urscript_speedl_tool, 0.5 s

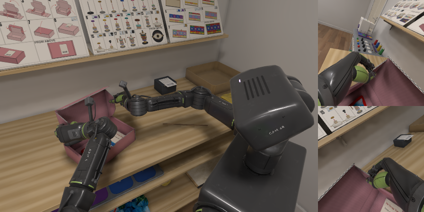R -210 526 799, -85 46 27, 31 0 95, 0, tips 17 40 124, 23 55 127, 6 53 124, -10 43 56, -22 42 51. L -358 528 605, -49 46 74, 83 0 55, 0, tips 18 -39 124, 24 -54 126, 7 -53 124, -10 -43 56, -22 -42 51. Base. Camera 1466, 1 57 82, 100 -2 0

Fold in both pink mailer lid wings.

speedl(in_tool([-0.001, -0.012, 0.002, -0.06, 0.01, 0.03]), a=5) # right
rq_move(255) # right
set_thumb([-0.002, -0.002, 0.001]) # right
set_index([0.000, 0.000, 0.000]) # right
set_middle([0.000, 0.000, 0.000]) # right
set_ring([0.000, 0.000, 0.000]) # right
set_little([0.000, 0.000, 0.000]) # right
speedl(in_tool([0.000, 0.011, 0.004, 0.07, 0.00, -0.03]), a=5) # left
rq_move(255) # left
set_thumb([-0.004, 0.000, 0.000]) # left
set_index([-0.001, 0.002, 0.000]) # left
set_middle([0.000, 0.000, 0.000]) # left
set_ring([0.000, 0.000, 0.000]) # left
set_little([0.000, 0.000, 0.000]) # left
set_base([0.000, 0.000, 0.000])
